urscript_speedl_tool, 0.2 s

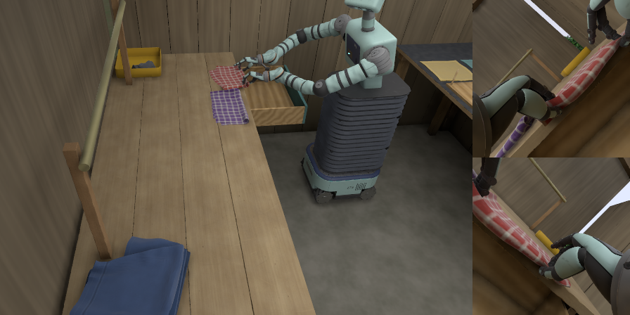R 65 1079 2075, -66 74 -10, -73 -67 -10, 27, tips 13 24 105, 17 87 105, 4 40 105. L 91 1083 1913, -66 75 2, 75 66 -1, 5, tips 13 -30 105, 17 -47 106, 3 -47 106. Base. Camera 1893, 2 66 75, 100 -4 0

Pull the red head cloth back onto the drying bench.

speedl(in_tool([-0.002, 0.010, -0.004, 0.00, 0.00, 0.00]), a=5) # right
rq_move(184) # right
set_thumb([-0.004, 0.013, 0.000]) # right
set_index([0.000, 0.000, 0.000]) # right
set_middle([0.000, 0.000, 0.000]) # right
speedl(in_tool([0.002, -0.013, -0.003, 0.00, 0.00, 0.00]), a=5) # left
rq_move(255) # left
set_thumb([0.000, -0.018, -0.001]) # left
set_index([0.000, 0.017, -0.003]) # left
set_middle([0.000, 0.018, -0.001]) # left
set_base([0.000, 0.000, 0.00])
